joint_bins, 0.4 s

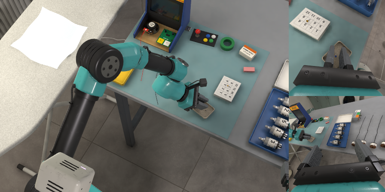R joints 31 16 114 88 44 48, 546 -393 1034, 81 47 -34, 46 -88 -11, 94. L joints -7 49 98 74 23 53, 649 23 858, 37 -68 -63, -88 -47 0, 17. Camera -38 -287 2350, 35 31 -89, 59 -80 -5

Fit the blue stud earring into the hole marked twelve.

128 128 128 128 128 128 255 129 131 128 133 128 121 46
